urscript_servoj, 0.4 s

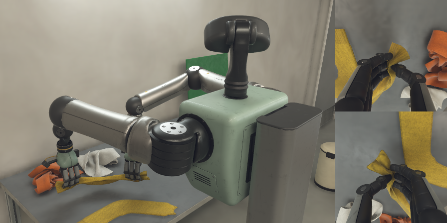R joints 96 11 -110 90 -71 6 50, 519 -21 87, -1 1 -100, -48 88 1, 3, tips 0 -7 142, 23 7 145, 0 13 146, -23 8 145. L joints 97 18 -120 59 -68 19 -50, 665 207 88, 0 0 -100, 100 -6 0, 2, tips 0 7 142, 23 -5 144, 0 -12 147, -23 -7 145. Torso joints 745. Base. Camera -421 766 814, 65 -68 -34, -72 -70 2
servoj([1.6820, 0.1969, -1.9241, 1.5765, -1.2318, 0.1091, 0.8795]) # right
rq_move(249) # right
set_thumb([0.000, -0.007, 0.142]) # right
set_index([0.023, 0.007, 0.145]) # right
set_middle([0.000, 0.013, 0.146]) # right
set_ring([-0.023, 0.008, 0.145]) # right
servoj([1.6885, 0.3173, -2.0976, 1.0347, -1.1928, 0.3362, -0.8779]) # left
rq_move(252) # left
set_thumb([0.000, 0.007, 0.142]) # left
set_index([0.023, -0.005, 0.144]) # left
set_middle([0.000, -0.012, 0.147]) # left
set_ring([-0.023, -0.007, 0.145]) # left
set_torso([0.745])
set_base([0.000, 0.000, 0.0000])

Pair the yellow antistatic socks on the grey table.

servoj([1.7706, 0.2211, -1.9639, 1.6913, -1.2017, 0.1521, 0.9351]) # right
rq_move(255) # right
set_thumb([0.000, -0.002, 0.140]) # right
set_index([0.023, 0.007, 0.144]) # right
set_middle([0.000, 0.006, 0.144]) # right
set_ring([-0.023, 0.006, 0.144]) # right
servoj([1.7382, 0.4060, -2.0432, 1.2295, -1.2257, 0.2663, -0.7638]) # left
rq_move(255) # left
set_thumb([0.000, 0.001, 0.139]) # left
set_index([0.023, -0.006, 0.144]) # left
set_middle([0.000, -0.004, 0.144]) # left
set_ring([-0.023, -0.006, 0.144]) # left
set_torso([0.742])
set_base([0.000, 0.000, 0.0001])
